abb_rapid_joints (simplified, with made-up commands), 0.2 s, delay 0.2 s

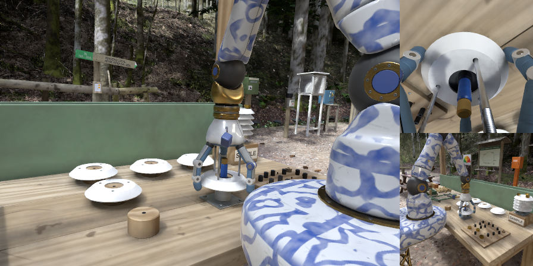R joints -10 23 -9 133 8 25 -28, 389 9 48, 0 0 -100, 93 37 0, 117, tips 0 -70 147, 57 30 147, -58 31 147. Torso joints 521. Camera -109 438 266, 80 -57 -16, -58 -82 4
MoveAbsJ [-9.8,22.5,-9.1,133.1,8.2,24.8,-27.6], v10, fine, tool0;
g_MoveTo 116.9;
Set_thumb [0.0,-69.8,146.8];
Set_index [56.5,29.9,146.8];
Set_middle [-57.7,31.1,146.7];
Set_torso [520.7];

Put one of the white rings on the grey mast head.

g_MoveTo 125.6;
Set_thumb [0.0,-74.9,146.6];
Set_index [61.5,33.6,146.7];
Set_middle [-62.6,34.0,146.6];
